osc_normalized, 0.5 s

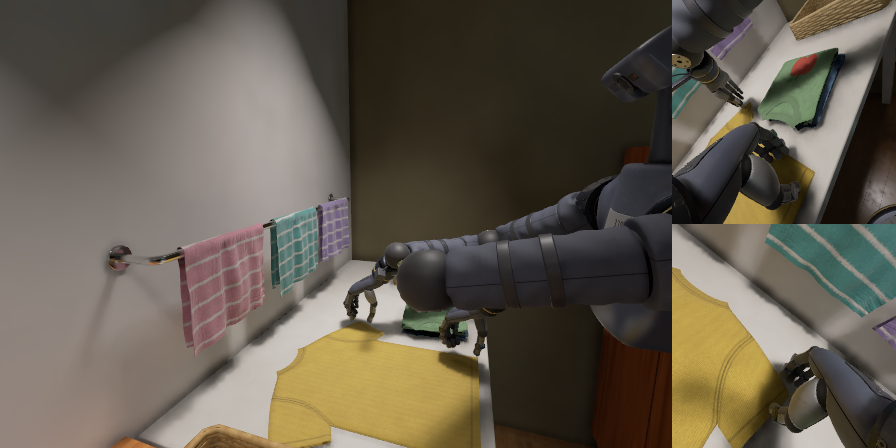R 649 -182 37, 0 0 -100, 100 -1 0, 38, tips 15 22 124, 21 74 125, 4 75 125, -12 76 122, -27 78 109. L 352 -123 38, -1 0 -100, -87 50 1, 42, tips 15 -18 124, 21 -75 125, 4 -75 126, -12 -76 122, -28 -78 109. Base. Camera 313 712 492, 41 -89 -18, -91 -41 -3

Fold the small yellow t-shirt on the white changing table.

[-0.004, 0.004, -0.052, 0.000, 0.000, 0.000, 0.14, 0.000, 0.000, 0.000, 0.000, 0.000, 0.000, 0.000, 0.000, 0.000, 0.000, 0.000, 0.000, 0.000, 0.000, 0.000, 0.007, 0.005, -0.049, 0.000, 0.000, 0.000, 0.12, 0.000, 0.000, 0.000, 0.000, 0.000, 0.000, 0.000, 0.000, 0.000, 0.000, 0.000, 0.000, 0.000, 0.000, 0.000, 0.000, 0.000, 0.000]
